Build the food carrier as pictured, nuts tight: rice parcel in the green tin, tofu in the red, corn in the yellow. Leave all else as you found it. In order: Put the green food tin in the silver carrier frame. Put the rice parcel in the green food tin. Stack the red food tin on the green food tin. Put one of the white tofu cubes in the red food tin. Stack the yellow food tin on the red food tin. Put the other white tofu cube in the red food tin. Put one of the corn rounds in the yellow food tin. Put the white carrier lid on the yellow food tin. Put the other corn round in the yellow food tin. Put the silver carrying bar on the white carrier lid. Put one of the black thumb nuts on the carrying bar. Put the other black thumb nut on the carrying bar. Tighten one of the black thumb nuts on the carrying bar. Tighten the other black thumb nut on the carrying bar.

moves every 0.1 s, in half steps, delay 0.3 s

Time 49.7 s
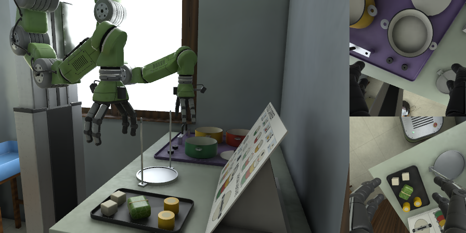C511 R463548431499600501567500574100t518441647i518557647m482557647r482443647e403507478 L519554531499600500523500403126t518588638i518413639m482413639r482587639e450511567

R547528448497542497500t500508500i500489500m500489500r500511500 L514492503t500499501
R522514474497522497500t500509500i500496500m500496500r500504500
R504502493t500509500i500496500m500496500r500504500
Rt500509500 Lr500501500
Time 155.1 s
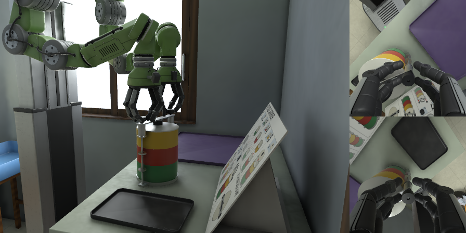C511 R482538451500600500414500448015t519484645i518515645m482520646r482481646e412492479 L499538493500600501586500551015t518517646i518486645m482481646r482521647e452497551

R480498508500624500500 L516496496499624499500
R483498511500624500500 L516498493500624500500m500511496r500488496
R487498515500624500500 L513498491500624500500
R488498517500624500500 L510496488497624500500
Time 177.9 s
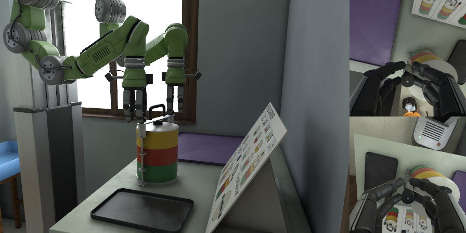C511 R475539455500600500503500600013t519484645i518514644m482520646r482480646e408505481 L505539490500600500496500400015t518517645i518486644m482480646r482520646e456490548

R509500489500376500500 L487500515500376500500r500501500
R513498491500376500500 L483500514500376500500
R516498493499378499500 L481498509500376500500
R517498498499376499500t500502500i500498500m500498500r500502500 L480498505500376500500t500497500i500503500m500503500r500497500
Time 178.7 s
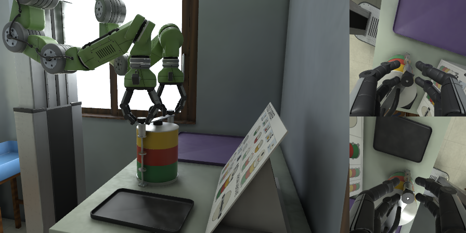C511 R480539450500600500401500490027t519479646i518522646m482523646r482477646e411495479 L501539494501600500600499510026t518521647i518479647m482478647r482522647e453499551

R492498500500538497500t500506497i500490496m500488495r500512495 L504498504500538500500t500493497i500511496m500513495r500487495
R485498498499592499500r500512496 L512498508500592500500t500495498
R480498499500618500500t500502499m500489496 L517498506500618500500i500503499
R480498502500624500500i500499500 L517498501500624500500
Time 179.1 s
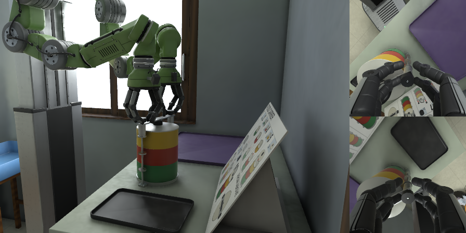C511 R482539451500600500413500450012t519485645i518513644m482519646r482480646e412492479 L499539494500600500587500550011t518515644i518487644m482481646r482519646e453502550

R481498506500624500500 L517498498500624500500
R483498511500624500500 L516498493499624499500
R485498514501624501500 L513498491497624500500
R487498515501624501500 L510496488499624499500r500489496
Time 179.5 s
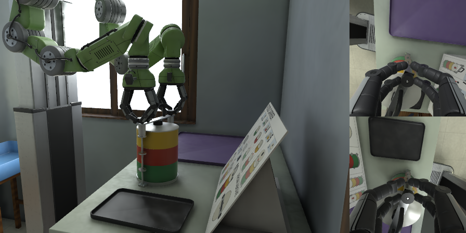C511 R478539450501600500405501530005t519488643i518509642m482519646r482481646e410497480 L502539494500600501595500470003t518512643i518492642m482481646r482519646e454498551

R491498519500624500500 L506496486499624499500
R494498520500616500500 L503496486500616500500
R497498514500578500500t500497501i500503501m500492498r500507497 L500498492500578500500t500503501i500496501m500508497r500492497
R498498507501536501500t500493502i500510503m500499500r500501499 L497498497499536499500t500508502i500490503m500502499r500499499
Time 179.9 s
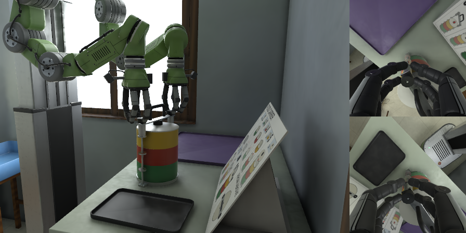C511 R475539453500600500462500593005t519488643i518509642m482520646r482481646e408502480 L505539492500600500538500407003t518512643i518492642m482481646r482519646e456493549

R498496504501510501500t500490503i500514504m500503501r500496501 L499496501497510500500t500510503i500486504m500497500r500503500
R499498501500502500500m500503501 Lm500496501r500503501
Rm500503500r500497500 L500498503500500500500i500493502r500503501
R499500501r500498500 Lt500502501
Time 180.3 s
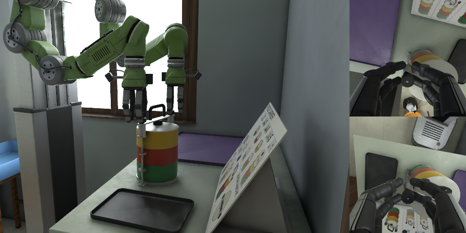C511 R475539455500600500509500600015t519483645i518514644m482520646r482480646e408505481 L505539490500600500491500400014t518517645i518486644m482480646r482520646e456490548

R499498501500492500500m500501500r500499500 L497500503500492500500
R497500494500452500500 L497500508500452500500t500501500r500500499
R499500487500406500500 L495500515500406500500r500499500
R505500485500382500500m500499500 L494500520500382500500
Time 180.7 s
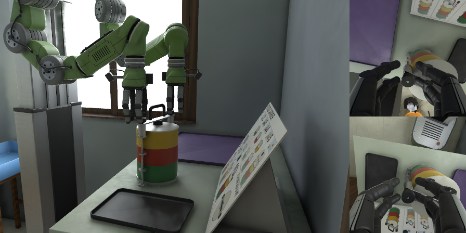C511 R475539455500600500509500600029t519478646i518522646m482523646r482477646e408505481 L506539490500600500491500400029t518523647i518478647m482477647r482523647e456490548

R509498486500376500500 L491500519500376500500
R512498489499376499500 L487500515501376501500
R513498491499376499500 L484500512501376501500
R514498495500378500500 L480500508500378500500
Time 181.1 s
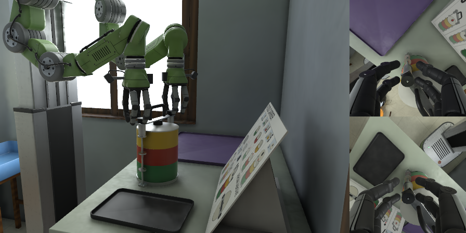C511 R476540452500600500447500585029t519477647i518523646m482523647r482477647e408502480 L505539492500600500553500415030t518523647i518477647m482477647r482523647e455494549

R517498498500378500500t500503500i500498500m500497500r500503500 L480498505500378500500t500497500i500503500m500504500r500497500
R515498502500376497500t500508500i500492500m500492500r500508500 L479498501500376500500t500492500i500509500m500509500r500491500
R515498505500384497500t500503500i500498500m500498500r500503500 L482498498501384501500t500498500i500502499m500503499r500497499
R508498506500422500500t500502499i500495498m500494498r500505498 L487500498500422500500t500497499i500506498m500507497r500493498
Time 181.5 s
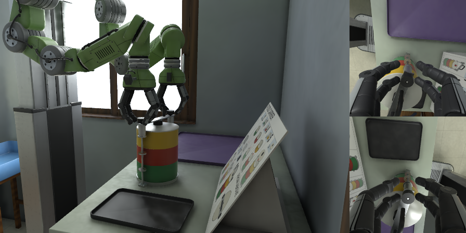C511 R479540450499600500401499513029t519478647i518523646m482523647r482477647e410497479 L502539494500600500599500487030t518523647i518477647m482477647r482522647e454499551

R503498503500472500500t500504498i500492497m500490496r500510496 L494500500500472500500t500496497i500508496m500512495r500489495
R493498501499538499500t500506497i500490496m500488495r500513495 L506498503500538500500t500494497i500510496m500514495r500487495
R485498498499592499500 L512498508500592500500
R480498499500618500500m500488496 L515498505500618500500i500503499
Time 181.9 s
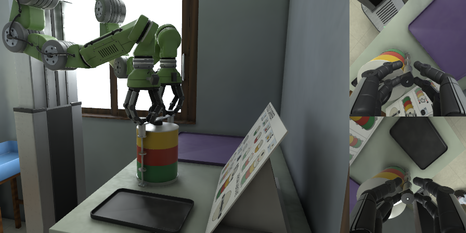C511 R482540450499600500415500448019t519483646i518517646m482519646r482479647e412493479 L499539494500600500586500552018t518518646i518484645m482480647r482519647e453502550

R480496502500624500500 L517498501500624500500
R481496506500624500500 L516498496500624500500m500512496
R481498509500624500500 L516498493500624500500
R485498514500624500500r500511496 L513498491499624499500
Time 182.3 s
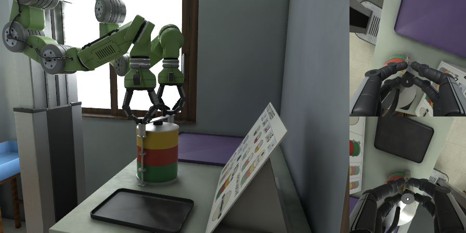C511 R479540450500600500400500508005t519488643i518509642m482519646r482481646e410496479 L501539494500600500600500492005t518513643i518492642m482481646r482519646e453500551

R488498517500624500500 L510496488497624500500
R492496518500624500500 L505498485499624501500
R495498518501616501500m500488496 L502498485500616500500r500488496
R498498513501578501500t500497501i500504501m500492497r500507497 L499496490499578499500t500502501i500497501m500508497r500492497
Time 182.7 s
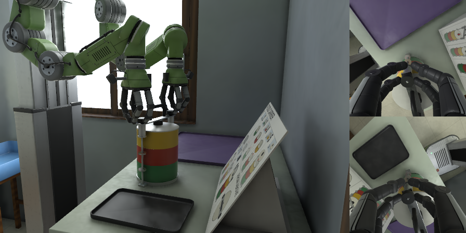C511 R476540452500600500443501582004t519488643i518508642m482519646r482481646e408501480 L505540492500600500557500418005t518513643i518492642m482481646r482519646e455495549

R500496506500528500500t500493502i500510503m500498499r500501499 L499496499499528499500t500507502i500490503m500502499r500499499
R499496496500462500500t500490503i500514504m500503500r500497501 L498498510499462499500t500509503i500486504m500497500r500503500
R501498486500410500500t500492502m500503500r500496501 L497498517500408500500t500508502i500488503m500497500r500504500
R503500483500382500500m500503500 L492498521500382500500m500497500
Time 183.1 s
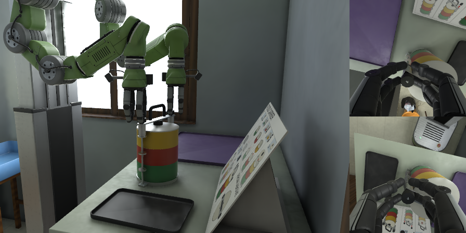C511 R475540455500600500506500600008t519487644i518510643m482520646r482481646e408504481 L506539490500600500494500400007t518514644i518491643m482480646r482519646e456491547

R508500485500376500500 L489500518500378500500
R512498489500376500500 L487500515500376500500m500499500
R512498492500378500500m500499500 L484500512500376500500
R514498495500376497500m500499500 L481498509500376500500
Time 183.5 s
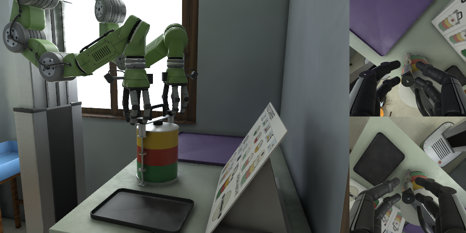C511 R476539452500600500446500584029t519477646i518522646m482523646r482477647e408502480 L505539492500600500553500415029t518523646i518478646m482477646r482523646e456494549

R516498499500376497500t500502500i500498500m500498500r500503500 L480498505501376501500t500498500i500502500m500502500r500498500
R517498503499378499500t500508500i500492500m500493500r500509500 L479498501501378501500t500492500i500508500m500508500r500492500
R515498505500384500500t500506500i500495500m500495500r500506500 L482500498500384500500t500489500i500511500m500511500r500489500
R510498505500422500500t500502499i500495499m500495499r500506498 L487500498500422500500t500498499i500504499m500504499r500496499
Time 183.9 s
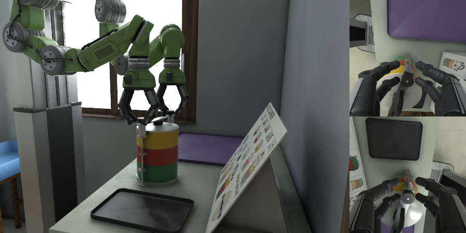C511 R479540450500600501401500512029t519477646i518523646m482523646r482477647e410497479 L502539494501600500599499487030t518523646i518477646m482477646r482524646e454499551

R503498503499470499500t500503498i500493497m500490496r500510495 L494500500500472500500t500499498i500505497m500508496r500493497
R493498501499538499500t500505497i500491496m500488495r500513494 L504500504500538500500t500497497i500507496m500512494r500489495
R485498498500592500500 L512498508500592500500
R480498499500618500500t500502499r500512496 L517498506500618500500t500497499
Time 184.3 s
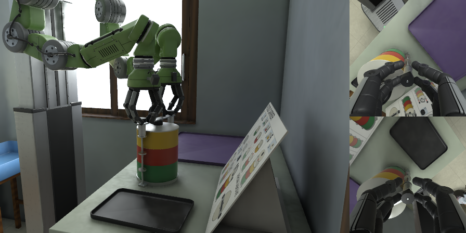C511 R482539450499600500413500450018t519483646i518517646m482520647r482480647e412493479 L499539494500600500587500550013t518515646i518485646m482480648r482519647e453503550

R479496503500624500500 L517498501500624500500i500501500
R480496508500624500500 L517498498500624500500
R483498511500624500500 L516498493500624500500
R485498514500624500500 L512498489499624501500
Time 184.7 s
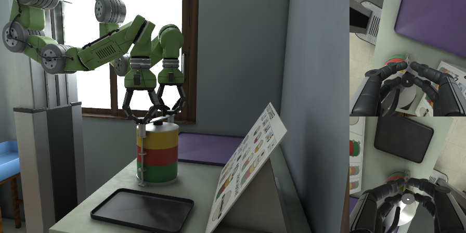C511 R479540450500600500400500508005t519488643i518509642m482519646r482481646e410496479 L501539494500600500600500492004t518512643i518492642m482481646r482519646e453500551

R488498517500624500500 L510498488497624500500
R494498520500626500500 L506498486499624499500
R496498520500618500500i500501500 L503498486499616499500
R499498514500580500500t500497501i500504501m500491497r500507497 L500498492500578500500t500503501i500497501m500508498r500492497
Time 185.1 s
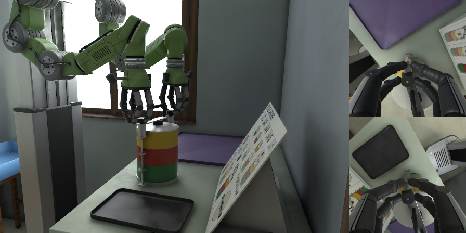C511 R475540452500600500442500582005t519488643i518508642m482520646r482481646e408501480 L505539492499600500557501418004t518512643i518491643m482481646r482519646e455495549

R498498507501538501500t500493502i500510503m500498499r500501499 L500498497500538500500t500507503i500491503m500501500r500499500
Rt500490503i500513504m500502501r500496501 Lt500510503i500487504m500496501r500503501
Ri500511503m500502501r500495501e487460504 Lt500508502i500489503m500495501r500504501e497460506
Rr500495501 Li500493501m500496501
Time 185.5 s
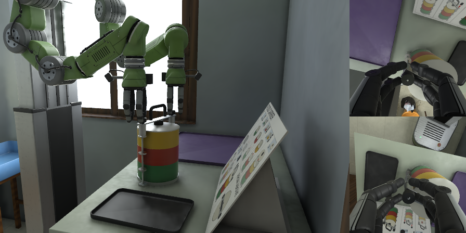C511 R475539455500600500507500600008t519486644i518510643m482521646r482482646e408505481 L505539490500600501493501400007t518513644i518490643m482482645r482519646e456491547

Rm500501500r500498500e486462505 L497498503
Lm500499500
R499500501500494500500 L500498503499494499500
R499500499500466500500m500499499 L501500510499454499500m500501500
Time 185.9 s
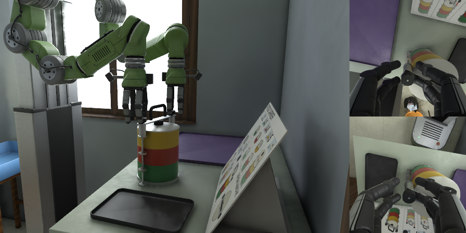C511 R475539455500600500509500600029t519477647i518522646m482523647r482477647e408504481 L505539490500600500491500400028t518523647i518478647m482477647r482523647e456486548

R499500493500434500500m500499500 L501500516500410500500
R502500490500416500500 L496500520500384500500
R503498489499412499500 L492500518500378500500
R505496490499410499500 L487500515500378500500
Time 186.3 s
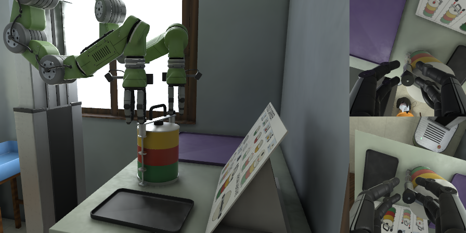C511 R475539454500600500500500600030t519477647i518523646m482523647r482477646e408504481 L506539490500600500503500400029t518523647i518477646m482477647r482523647e456487549

R506498492500410500500t500503500i500498500m500497500r500502500 L484498512500378500500t500497500i500503500m500503500r500497500
R509498492500410500500t500508500i500492500m500491500r500508500 L481498509500378500500t500491500i500508500m500509500r500491500
R510498493499414499500t500503500i500497500m500497499r500503500 L481498506501384501500t500498499i500502499m500503499r500497499
R506498497499442499500t500504498i500494498m500492497r500507498 L486500502501422501500t500495498i500509497m500509497r500490497
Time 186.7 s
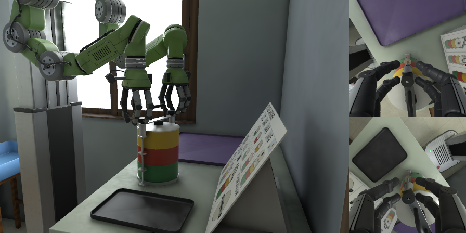C511 R476539452500600500436500577030t519477647i518523646m482523647r482477646e408501480 L504539494500600500583500444029t518523647i518477646m482477647r482523647e455492551

R503500500500474500500t500507496i500488495m500485493r500514494 L494500500500472500500t500491496i500515494m500518493r500482493
R499498501500506500500t500513494i500481491m500477490r500522490 L506498500500538500500t500486494i500520492m500523490r500476490
R494498503500526500500i500484493 L513498499500590500500t500490496i500514494
R493498504499534499500t500505498i500492497 L516498496500616500500t500496498i500507497
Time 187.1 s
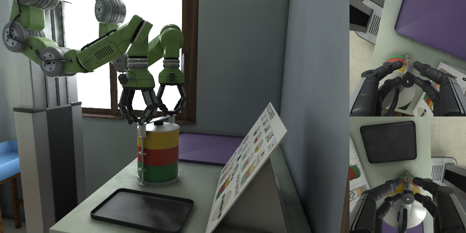C511 R478540450500600500408500538019t519482646i518518646m482520647r482480647e409498480 L501539495500600500600500506019t518518646i518483645m482480647r482521647e453496551

R494496505500536500500t500500501i500500501m500482493r500517493 L516498493500622500500t500503501i500497501m500513495r500487495
R494496505500536500500t500493503i500509504m500492498r500506498 L513498491500624500500t500509504i500488505m500504499r500497499
R496496504500536500500t500491503i500513504m500497499r500502499 L509498489497616500500t500508503
R496498504501526499500t500491503i500513504m500498499r500501500 L504498493497578500500t500507502i500489503m500502499r500498499
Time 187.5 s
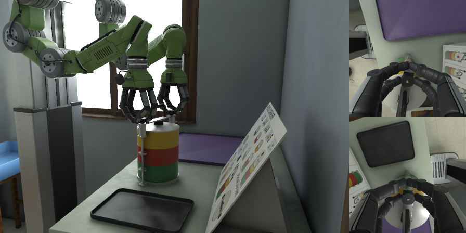C511 R477540451500600500414500551000t519492642i518504640m482519646r482481646e409499480 L504540494500600501586500449000t518508642i518496641m482481646r482519646e454493551

R497498503500516500500t500493502i500510503m500500499r500498501 L501498499499536499500t500506501i500492502m500499500r500501500
Rt500494501i500508502m500501500r500496501 L499498501500512500500t500506501i500492501m500497500r500502500
Rm500502500e491470503 L499500501m500497500r500502500
Lr500502500
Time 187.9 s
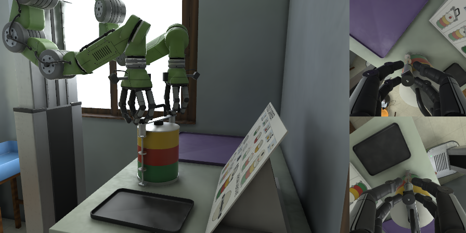C511 R476540451500600500427500568018t519482646i518517645m482521647r482481646e409500480 L506539491500600500536500407018t518518646i518484645m482480646r482521646e456489549

Re490470504 Lr500501500
hold
Rm500499500
Rt500499500i500501500r500499500 L497498503500492500500
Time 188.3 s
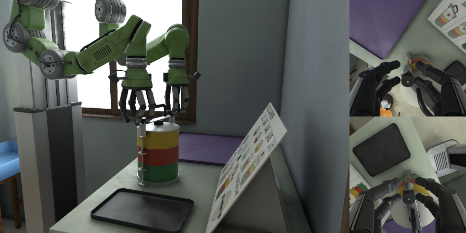C511 R476539451500600500428500569029t519477646i518523646m482524647r482477647e409500480 L506540491500600500533500406029t518523646i518477646m482477646r482523647e456489549

R500496503500490500500 L497498508500458500500
R503490503500478500500 L492498512500418500500
R503484503501472499500 L490500515500398500500
R504480504501474499500t500502500i500498500m500497500r500503500 L485500514500392500500
R515480525503484497500t500504500i500495500m500495500r500505500 L484498509501392499500
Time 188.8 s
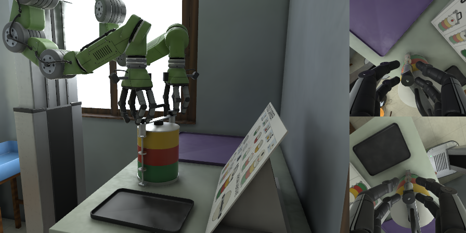C511 R477539451500600500425500566031t519477646i518523646m482523647r482477647e409500480 L506539492500600500551500414029t518523646i518477646m482477646r482523647e456490549

R531482548504494496500t500504500m500496500 L481498506501392499500
R541482568506498495500t500503499i500495498m500494498r500506498 L483500505500392500500
R545482575509500495500t500511496i500484494m500483494r500517494 L484500504499398501500
R539484565509500495500t500502499i500497499m500497499r500503499 L490500501501434501500
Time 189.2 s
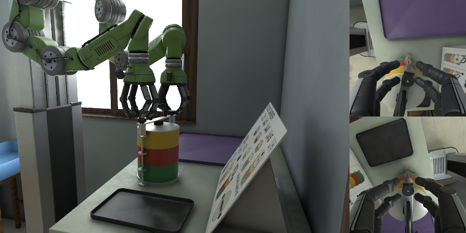C511 R478536453500600501416500554027t519478646i518522646m482521647r482479647e410497480 L504539494500600500593500464029t518523646i518477646m482477646r482523647e454494551

R528488548t500506498i500491497m500492497r500509497 L494500500501474501500
R513492526503500497500t500512496i500483493m500481491r500519491
R504496510501498499500t500522488i500468481m500468480r500532480 L499498501
Rt500522488i500467479m500467478r500535477
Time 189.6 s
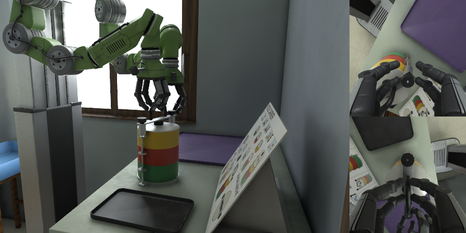C511 R487533467504600506416500554008t519487644i518511643m482512644r482488644e415497481 L501539494500600500596500529029t518523646i518477646m482477646r482523647e453498551

R500496503501500499500m500468479
hold
Rr500534478
hold
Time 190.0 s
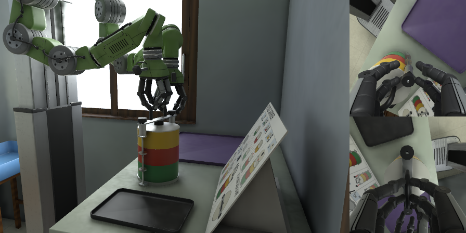C511 R489532470504600507415500553005t519490643i518510643m482509643r482489644e416497482 L501539494500600501595500530029t518523646i518477646m482477646r482523647e453498551

hold
L499498501499498499500t500495500i500504500m500505500r500495500
L497498503499496499500
L497498503500496500500t500495500i500504500r500495500
L498500504500504500500t500495500i500504500m500505500r500501499
L506500503500546500500i500504500m500500499r500501499
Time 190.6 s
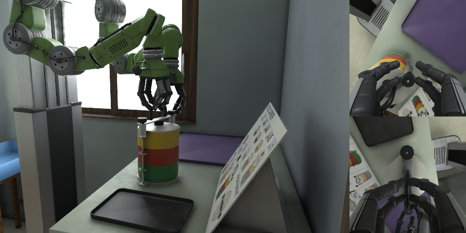C511 R489532470504600507416500554004t519490643i518510643m482510643r482489644e416497482 L501539494500600501595500530029t518522646i518477646m482477646r482523647e453498551

L513500505500594500500i500504500m500499500
L518498502500620500500t500498499i500503499m500506499r500493499
L518498499500624500500t500490495i500514494m500518493r500481494
L516498493500624500500t500482491i500525487m500530486r500470487
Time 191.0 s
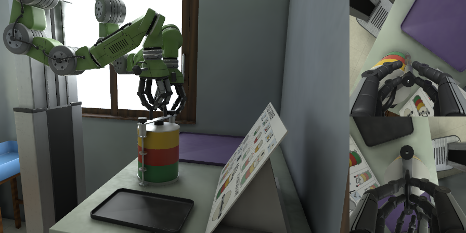C511 R489532470504600507416500554004t519490643i518510643m482510643r482489644e416497482 L501539494500600500596500528017t518515647i518482646m482481647r482522647e453498551

L514498492499624499500t500481490i500527485m500534482r500467483
L512498489497626500500t500490495i500515492m500530486r500472487
L508498488499618499500t500495497i500509495m500525489r500477490
L503496492499578499500t500500499i500502499m500518493r500483494
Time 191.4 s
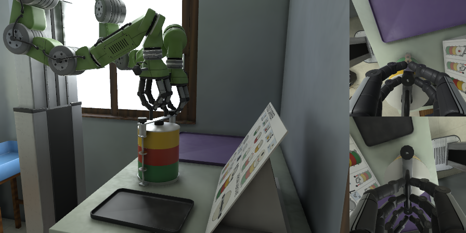C511 R489532470504600508416500554004t519490643i518510643m482510643r482489644e416497482 L504540493500600501579501439000t518506643i518494642m482482646r482519646e455493550

L499496496500536500500t500511502i500490503m500505498r500495498
L499498499500510500500t500518504i500481505m500495500r500504501
L499498501500498500500t500512504i500485505m500498501r500500501
L497498508499464499500t500508502i500489503m500496500r500504501
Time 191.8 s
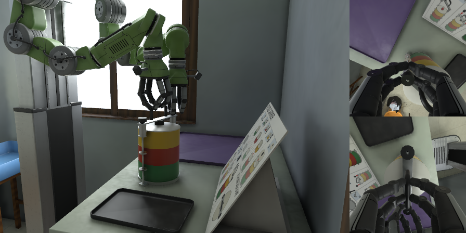C511 R489532470505600507416500554004t519490643i518510643m482509643r482489644e416497482 L506540491500600500515500401000t518507643i518495642m482482646r482519646e456489548

L494498514500426500500m500497500r500502500
L490500515500404500500m500498500
L490500515500400500500i500499500
L487500512500400500500t500499500
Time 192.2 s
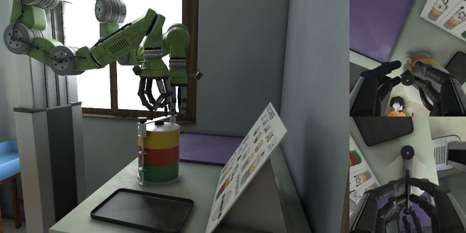C511 R489532470505600508416500554004t519490643i518510643m482509643r482489644e416497482 L507539491500600500520500402027t518522647i518479647m482479647r482521647e456489549

L485498511500400500500i500501500
L483498508500400500500
L483498505501400501500
L483500502501400501500
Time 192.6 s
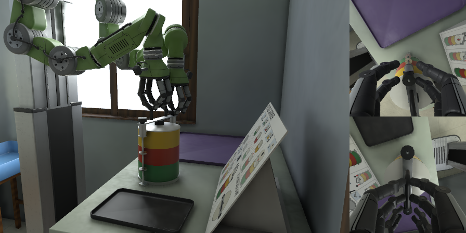C511 R489532470505600507416500554004t519490643i518510643m482509643r482489644e416497482 L505539494500600500578500437031t518524647i518476647m482477647r482524647e455493550

L484500501500406500500t500497500i500503500m500504500r500499500
R497496500500498500500 L489500500500438500500t500495500i500506500m500506500
L494498500500472500500t500495500m500506500
L497498500500492500500t500495500i500506500m500506500
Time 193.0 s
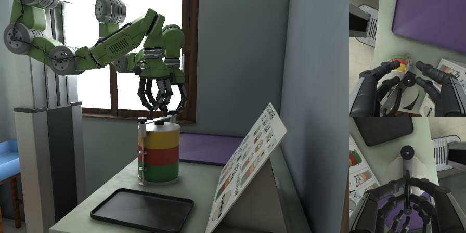C511 R489532470505600507416500554004t519490643i518510643m482509643r482489644e416497482 L502539494500600500600500504029t518523647i518477647m482477647r482524647e453497551

L499498501500504500500t500498499i500504498m500505498r500495498
L504498502500548500500t500490496i500516493m500517493r500482494
L513498502500594500500t500482490i500527485m500530484r500469486
L516498499500620500500t500477487i500532480m500538477r500460479
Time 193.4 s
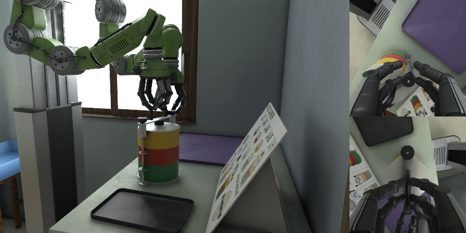C511 R489532470504600507415500553004t519490643i518510643m482509643r482489644e416497482 L501539494500600500595500533018t518517647i518483647m482482647r482524647e453499551

L516498496500626500500t500484491i500522486m500537478r500462480
L514496492499626499500t500491495i500513492m500530484r500470486
L512496489499626499500t500497498i500504498m500521491r500479492
L508498485499626499500t500504501i500495502m500511496r500489497
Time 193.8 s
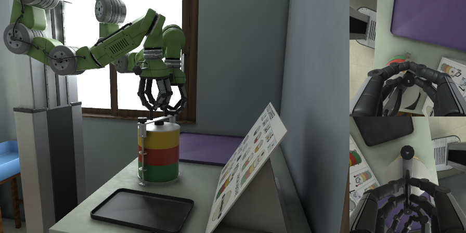C511 R489532470504600507415500553004t519490643i518510643m482509643r482489644e416497482 L503540494500600500598500479000t518507642i518497640m482484646r482521646e454496551

L503498483500618500500t500508503i500490504m500506498r500494499
L500498489500578500500t500509503i500488505m500504499r500496499
L500498497499534499500t500510502i500486504m500498499r500501500
L501498501499510499500t500510502i500486503m500494500r500503501
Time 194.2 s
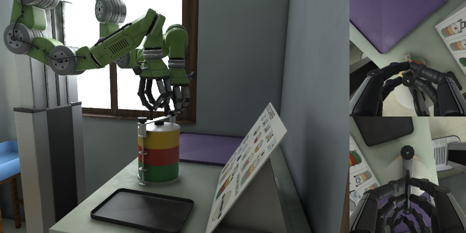C511 R489532470504600507415500553004t519490643i518510643m482509643r482489644e416497482 L506540492500600500545500411000t518509642i518496641m482483646r482521646e456491549

L500498503500504500500m500494500r500504500
L497498503500502500500t500503501r500503501
Li500498500r500501500
hold
